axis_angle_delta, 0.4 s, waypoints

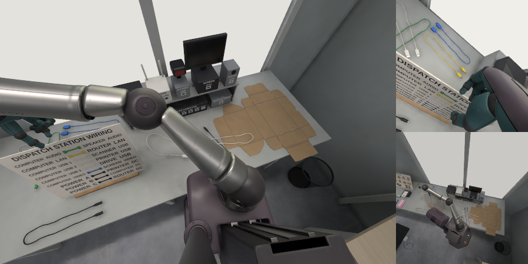R 260 604 351, -34 -9 -94, 91 23 -35, 22, tips 15 21 124, 15 72 125, 7 44 74, -10 40 66, -21 39 60. Base. Head -6 61. Camera 10 150 752, 48 -6 -87, -11 -99 0

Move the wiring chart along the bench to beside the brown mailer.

position: -0.3 0.0 0.1; rotation: 0.12 -0.83 0.54 0.1; gripper: 2.2; thumb: 0.0 0.0 0.0; index: 0.0 -0.1 0.0; middle: 0.0 0.0 -0.1; ring: 0.0 0.0 0.0; little: 0.0 0.0 0.0
base: 3.2 0.0 0.0
